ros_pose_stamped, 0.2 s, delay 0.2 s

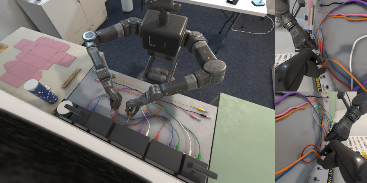R 670 -97 55, 67 0 -74, 1 100 1, 1, tips 15 36 125, 15 60 126, 7 45 65, -10 42 58, -22 41 53. L 671 20 56, 67 0 -74, 0 100 0, 2, tips 16 -35 125, 16 -59 126, 7 -45 65, -10 -43 57, -22 -42 52. Base. Camera 872 182 789, -44 -22 -87, -40 91 -3
right_pose: {position: {x: 0.6703, y: -0.0974, z: 0.0551}, orientation: {x: 0.004, y: 0.934, z: 0.002, w: 0.358}}
right_gripper: {position: 0.0012}
right_thumb: {thumb_x: 0.0151, thumb_y: 0.0363, thumb_z: 0.1245}
right_index: {index_x: 0.0154, index_y: 0.0604, index_z: 0.1260}
right_middle: {middle_x: 0.0067, middle_y: 0.0448, middle_z: 0.0646}
right_ring: {ring_x: -0.0101, ring_y: 0.0419, ring_z: 0.0580}
right_little: {little_x: -0.0216, little_y: 0.0407, little_z: 0.0526}
left_pose: {position: {x: 0.6715, y: 0.0195, z: 0.0561}, orientation: {x: 0.002, y: 0.934, z: -0.002, w: 0.358}}
left_gripper: {position: 0.0022}
left_thumb: {thumb_x: 0.0157, thumb_y: -0.0350, thumb_z: 0.1248}
left_index: {index_x: 0.0156, index_y: -0.0594, index_z: 0.1258}
left_middle: {middle_x: 0.0068, middle_y: -0.0449, middle_z: 0.0649}
left_ring: {ring_x: -0.0101, ring_y: -0.0426, ring_z: 0.0573}
left_little: {little_x: -0.0216, little_y: -0.0417, little_z: 0.0519}
base: {forward: 0.0000, left: 0.0000, turn_left: 0.000}

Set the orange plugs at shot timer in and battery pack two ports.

right_pose: {position: {x: 0.6744, y: -0.1018, z: 0.0509}, orientation: {x: 0.003, y: 0.935, z: -0.001, w: 0.355}}
right_gripper: {position: 0.0005}
right_thumb: {thumb_x: 0.0162, thumb_y: 0.0438, thumb_z: 0.1224}
right_index: {index_x: 0.0165, index_y: 0.0529, index_z: 0.1239}
right_middle: {middle_x: 0.0066, middle_y: 0.0448, middle_z: 0.0648}
right_ring: {ring_x: -0.0102, ring_y: 0.0419, ring_z: 0.0580}
right_little: {little_x: -0.0212, little_y: 0.0407, little_z: 0.0527}
left_pose: {position: {x: 0.6754, y: 0.0236, z: 0.0520}, orientation: {x: 0.001, y: 0.934, z: -0.002, w: 0.358}}
left_gripper: {position: 0.0000}
left_thumb: {thumb_x: 0.0168, thumb_y: -0.0417, thumb_z: 0.1231}
left_index: {index_x: 0.0165, index_y: -0.0528, index_z: 0.1240}
left_middle: {middle_x: 0.0068, middle_y: -0.0449, middle_z: 0.0651}
left_ring: {ring_x: -0.0102, ring_y: -0.0427, ring_z: 0.0570}
left_little: {little_x: -0.0215, little_y: -0.0418, little_z: 0.0516}
base: {forward: 0.0000, left: 0.0002, turn_left: 0.000}
